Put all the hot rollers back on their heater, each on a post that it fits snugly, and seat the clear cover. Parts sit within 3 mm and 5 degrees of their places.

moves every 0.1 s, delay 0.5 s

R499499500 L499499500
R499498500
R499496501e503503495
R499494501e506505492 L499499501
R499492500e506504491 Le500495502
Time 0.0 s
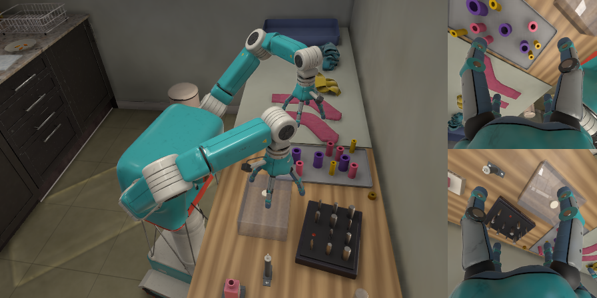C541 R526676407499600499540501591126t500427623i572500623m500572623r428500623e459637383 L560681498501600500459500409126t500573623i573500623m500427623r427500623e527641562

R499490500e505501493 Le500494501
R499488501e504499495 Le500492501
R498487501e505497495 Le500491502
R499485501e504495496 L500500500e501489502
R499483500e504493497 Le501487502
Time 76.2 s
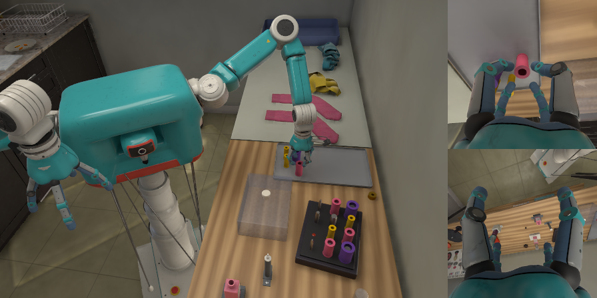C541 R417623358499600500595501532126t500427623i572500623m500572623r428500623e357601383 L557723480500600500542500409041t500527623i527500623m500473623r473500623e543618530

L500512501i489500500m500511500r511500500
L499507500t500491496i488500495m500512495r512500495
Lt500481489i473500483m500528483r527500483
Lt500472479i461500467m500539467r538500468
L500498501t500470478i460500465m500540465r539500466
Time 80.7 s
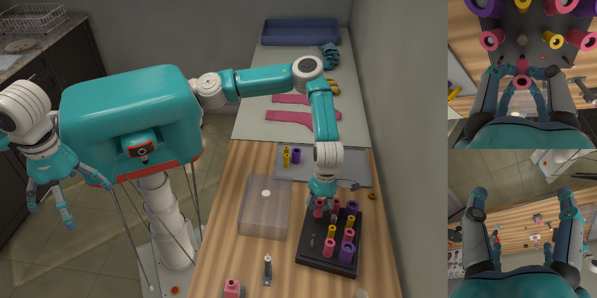C541 R417623358499600500595501532126t500427623i572500623m500572623r428500623e357601383 L561710415500600500542500409021t500516621i517500621m500482621r483500621e558635485

hold
hold
hold
L500505502t500477485i468500477m500533477r532500477
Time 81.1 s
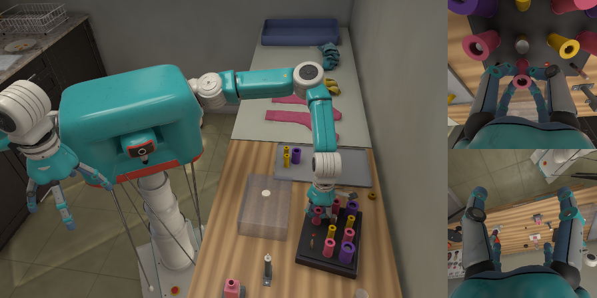C541 R417623358499600500595501532126t500427623i572500623m500572623r428500623e357601383 L561719415500600500542500409021t500516621i517500621m500482621r483500621e559639483

L500501502t500492496i487500494m500513494r513500494
L500500502t500501500i500500501m500499500r500500501
Lt500502500i502500500m500498500r498500500
Lt500503500i502500500m500497500r498500500
L500500502t500503500i503500500m500497500r497500500
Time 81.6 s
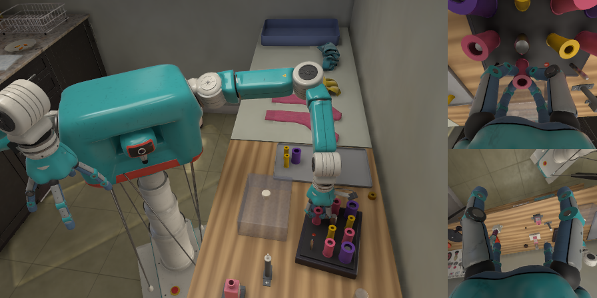C541 R416623359499600500595501532126t500427623i572500623m500572623r428500623e357601383 L561720415500600499542499409021t500516621i517500621m500482621r483500621e559639483

L500492501t500508501i508500501m500493501r493500501
L500483502t500508501i508500501r491500501
L499476509500502500500t500506501m500495501r494500501
L498476519500503500500t500504501i505500501m500495501r495500501
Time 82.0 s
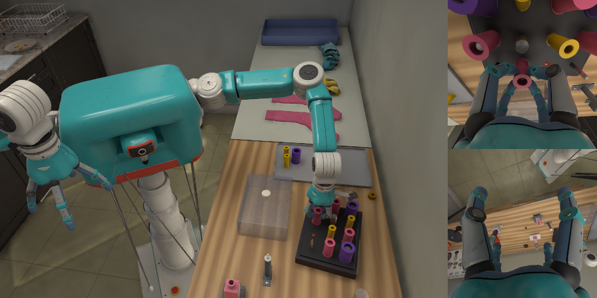C541 R417623358499600500595501532126t500427623i572500623m500572623r428500623e357601383 L561719415500600500542500409025t500519622i519500622m500480622r481500622e559639484

L498485534500504500500t500504500i505500500m500495500r496500500
L498495546500505500500m500496500
L498502553500506500500t500502500
L497505554500506500500
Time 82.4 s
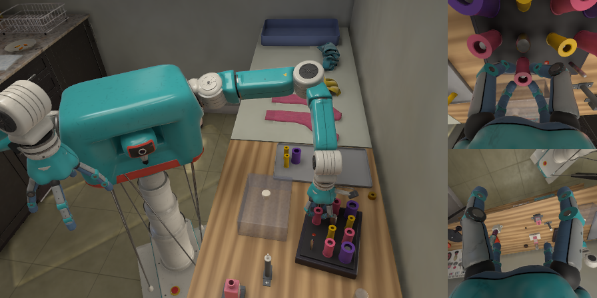C541 R417623358499600500595501532126t500427623i572500623m500572623r428500623e357601383 L561717416500600500542500409037t500526622i525500623m500475622r475500623e559638484

L496506554500506500500
L497506554500507501500
L497506554500507501500
L497506553500506500500
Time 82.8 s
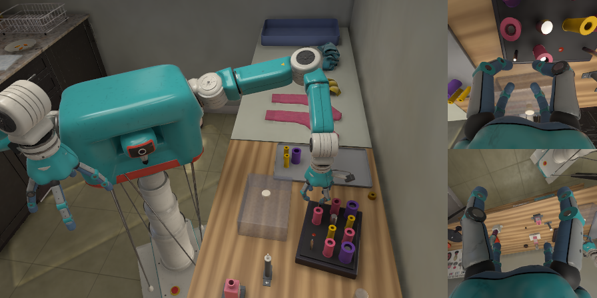C541 R417623358499600500595501532126t500427623i572500623m500572623r428500623e357601383 L560711429500600500537500407047t500531623i530500623m500470623r470500623e558632498

L497506553500506500500e479485532
L497505554500507500500
L497505553500507501500
L497506553501506501500
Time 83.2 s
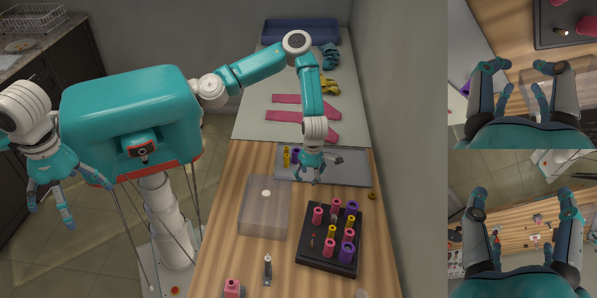C541 R417623358499600500595501532126t500427623i572500623m500572623r428500623e357601383 L559713452500600500527500404049t500531623i532500623m500469623r469500623e552624516

L498507548500505500500
L498507540500505500500e483492514
L498507525
L500507511
